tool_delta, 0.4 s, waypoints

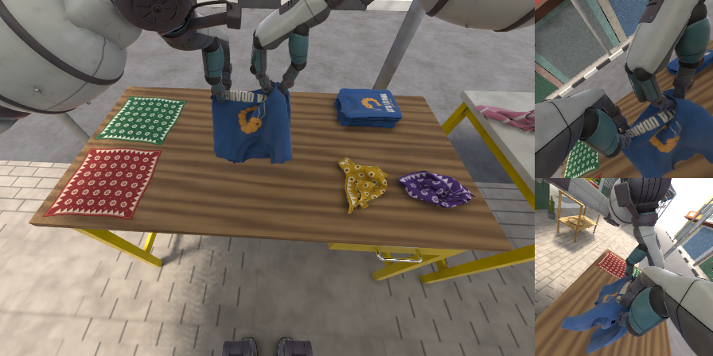R 24 269 423, 0 100 -1, -100 0 10, 2, tips 23 50 151, 30 73 154, 6 72 154. L -107 286 431, 0 100 0, -10 0 -100, 0, tips 23 -50 151, 29 -72 155, 6 -70 154. Base. Head 0 56. Camera 1407, 0 83 56, 100 0 0

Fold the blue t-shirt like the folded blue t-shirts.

R500499501500499499498t501519492i499484494m500493497 L500500500501500500499t501480492i500517493m500506497
